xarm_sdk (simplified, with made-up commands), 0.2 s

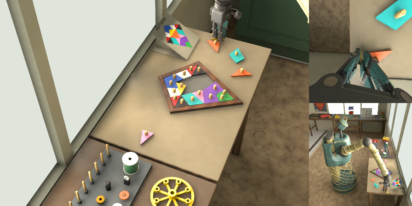R 612 -779 31, 0 -1 -100, 42 91 -1, 11. Base. Camera 523 787 1281, 16 -65 -74, -97 -23 -2
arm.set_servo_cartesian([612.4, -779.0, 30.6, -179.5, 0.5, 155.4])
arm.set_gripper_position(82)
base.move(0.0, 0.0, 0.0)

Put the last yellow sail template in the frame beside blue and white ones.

arm.set_servo_cartesian([612.6, -779.6, 29.8, -179.6, 0.5, 155.9])
arm.set_gripper_position(53)
